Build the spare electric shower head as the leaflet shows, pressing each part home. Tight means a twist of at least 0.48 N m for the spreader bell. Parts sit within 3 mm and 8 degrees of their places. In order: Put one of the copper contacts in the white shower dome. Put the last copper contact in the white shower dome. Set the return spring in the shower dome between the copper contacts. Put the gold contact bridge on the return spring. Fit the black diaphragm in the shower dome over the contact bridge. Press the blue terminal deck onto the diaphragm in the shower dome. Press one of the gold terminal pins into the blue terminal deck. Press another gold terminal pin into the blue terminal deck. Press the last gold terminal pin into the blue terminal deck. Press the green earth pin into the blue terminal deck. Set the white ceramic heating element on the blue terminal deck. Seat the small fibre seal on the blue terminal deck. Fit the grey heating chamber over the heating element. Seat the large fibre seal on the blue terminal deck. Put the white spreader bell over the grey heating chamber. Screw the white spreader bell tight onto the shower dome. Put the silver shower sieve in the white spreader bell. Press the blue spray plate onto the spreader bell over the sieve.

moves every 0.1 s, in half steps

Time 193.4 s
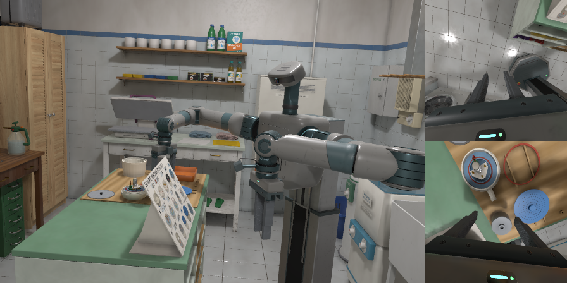C510 R450629682499600501562500579108e485556760 L540611495500600500472500596044e619548464

R590536485499486497500
R557528492
hold
hold
hold
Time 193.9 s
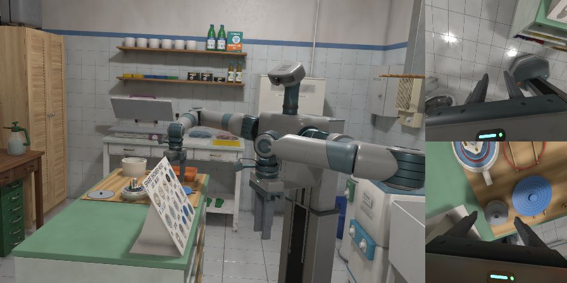C510 R461634681500600500557500582108e486557761 L540611495500600500472500596044e619548464

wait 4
R502500501
hold
hold
R501520503500500500496e496498495
R501540503
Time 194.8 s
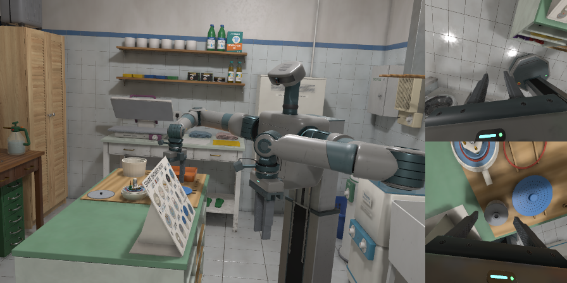C510 R461636681500600500557499582104e486557761 L540611495500600500472500596044e619548464

R501554503
R502554501499500502500
R502546501
R502534501
R502520501
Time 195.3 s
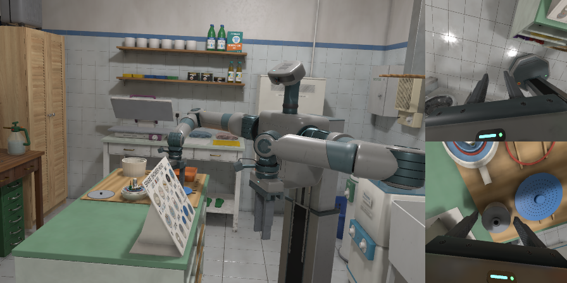C510 R461645681500600500557500582104e485559760 L540611495500600500472500596044e619547464

hold
hold
hold
R502498501500500500466
hold
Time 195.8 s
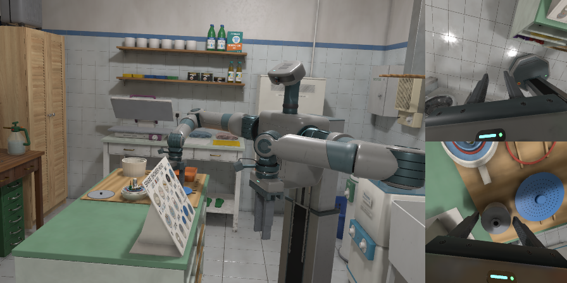C510 R462646681500600500557500582083e485559760 L540611495500600500472500596044e619547464

hold
hold
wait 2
R497466501
R487434502
R462408507
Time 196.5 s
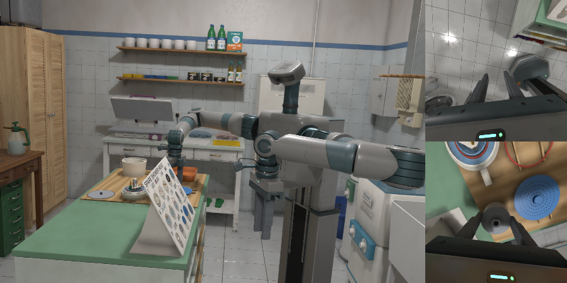C510 R461642681500600500557500582079e486559761 L540611495500600500472500596044e619547464

R437400512
R413404515
R396410517e477472479 Le497498501
R386420518e471468473
R380426520e465474468
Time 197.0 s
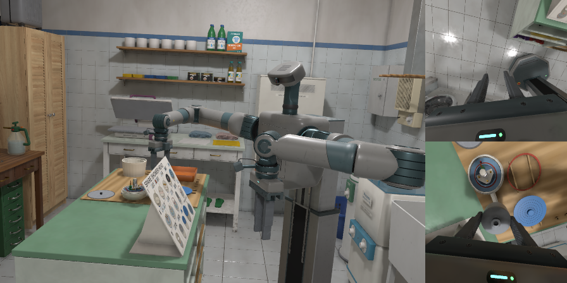C510 R443624684501600500557500582079e484554759 L540611495500600500472500596044e619547464

R379432523e461474463 Le496508500
R377442523
R377462523
R385484520
R412516516
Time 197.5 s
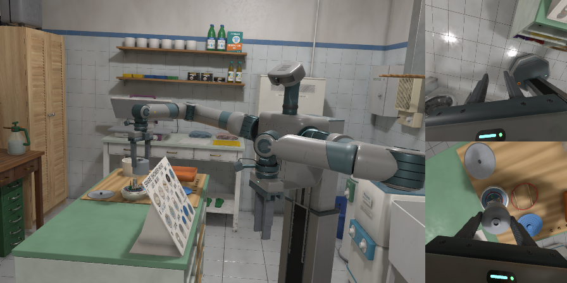C510 R416614688501600500557500582079e476549751 L540611495500600500472500596044e619548464

R444538511
R474538506
R491524504
hold
hold
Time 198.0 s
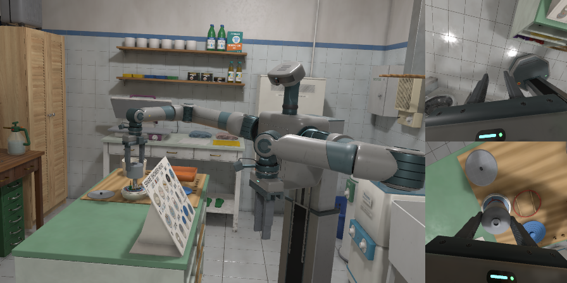C510 R411619689500600500557500582079e473551748 L540611495500600500472500596044e619548464

hold
R502522501
R502544501
R504566502
R502574501
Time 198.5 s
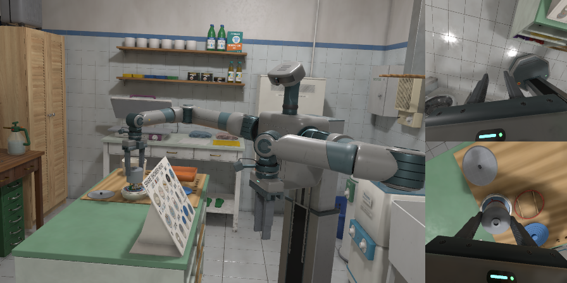C510 R411627689500600500557500582079e473553748 L540611495500600500472500596044e619548464

R503566499e496516495
R503550499e496510495
R503534499e497504496
R503522499
R502512501
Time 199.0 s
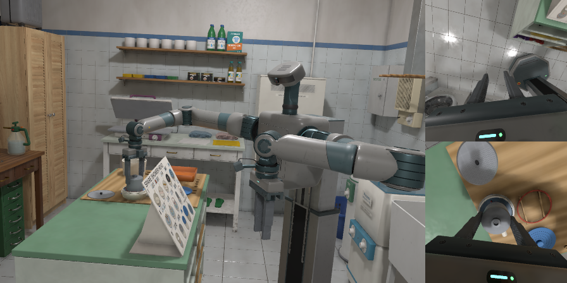C510 R411636689500600500557500582079e472555747 L540611495500600500472500596044e619548464

hold
hold
hold
R502510501
R502518501
R502524501
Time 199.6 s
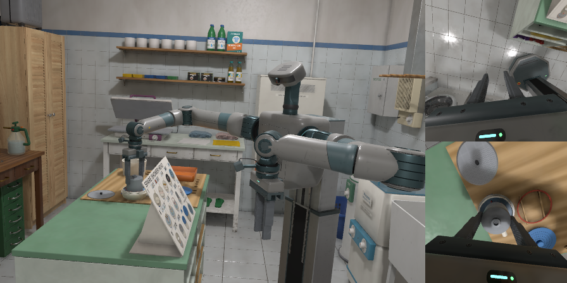C510 R411636689500600500557500582079e472555747 L541611495500600500472500596044e619548464

R502530501
R502532501
R502530501
hold
R504528502
R504516502
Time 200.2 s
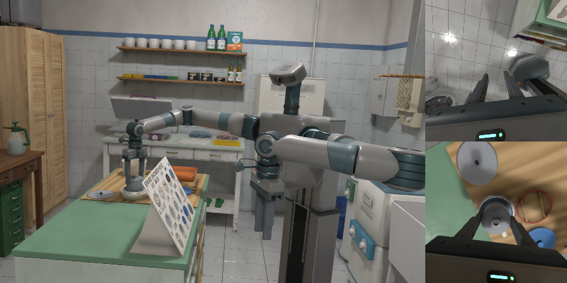C510 R411636689500600500557500582079e472555747 L541611495500600500472500596044e619548464

R504502502
R502494501
R502488501
hold
hold
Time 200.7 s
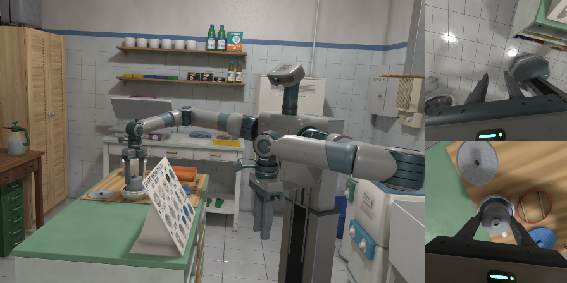C510 R411636689500600500557500582079e472555747 L540611495500600500472500596044e619548464

R504488500
hold
hold
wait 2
R503502499
R503508499
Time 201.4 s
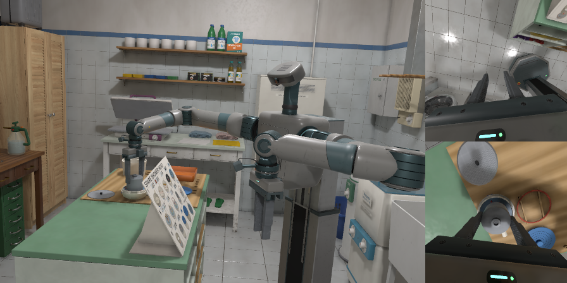C510 R411635689500600500557500582079e472555747 L540611495500600500472500596044e619548464

R503508499
R502504501500500500515
hold
hold
hold
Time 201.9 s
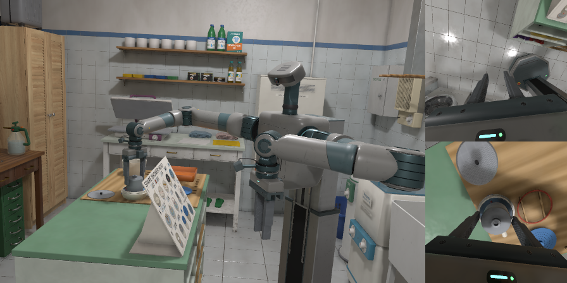C510 R411636689500600500557500582094e472556747 L540611495500600500472500596044e619548464

hold
hold
R503466499
R504434502500500500496
R506406510500508500500
R512402524500520500500
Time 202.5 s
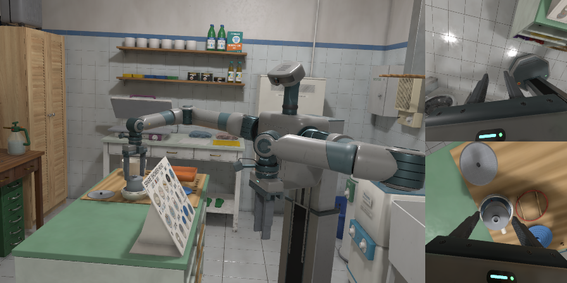C510 R411629690500600500557500582094e473554748 L540611495500600500472500596044e619548464

R523426555500542500500
R534456581500564500500
R541492601500580500500
R544516609500588500500
R544542609500588500500
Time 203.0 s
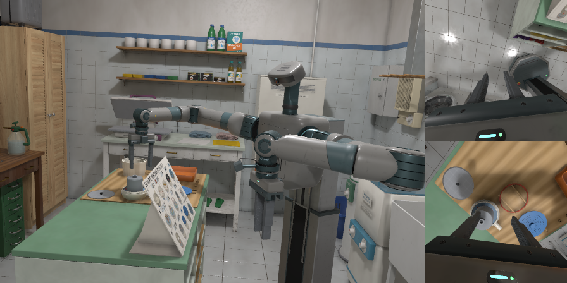C510 R416620703499600500583501556090e484554759 L540611495500600500472500596044e619548464

R542566604501586498500
R536592590501578498500
R530610571500566500500
R521610545500548500500
R513598527500532500500
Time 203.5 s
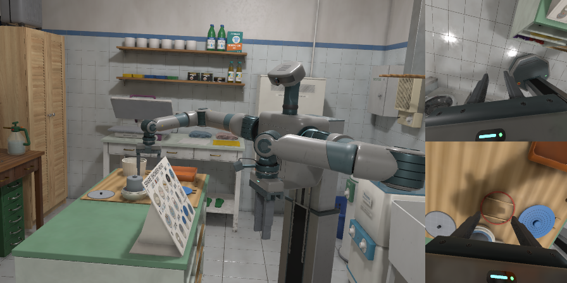C510 R423639722500600500600500501090e495559767 L540611495500600500472500596044e619548464

R505564512500518500500
R504532505
hold
hold
hold
